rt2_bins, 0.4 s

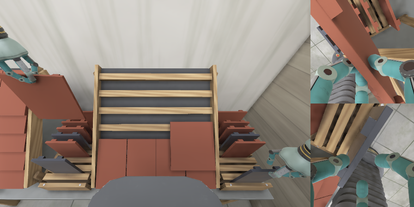R 270 -516 1011, 0 0 -100, -100 0 0, 41, tips 0 -28 147, 25 14 146, -25 14 147. L 509 509 1308, 0 0 -100, 100 -1 0, 5, tips 0 17 146, 3 -5 145, -7 -5 143. Base. Head 0 42. Camera 110 2 1539, 74 0 -67, 0 -100 0

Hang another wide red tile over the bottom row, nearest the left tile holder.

0 128 128 128 128 130 128 182 128 128 128 128 128 128 128 128 128 90 75 110 127 136 128 214 128 128 128 128 128 128 128 128 128 128 128 128 128 128
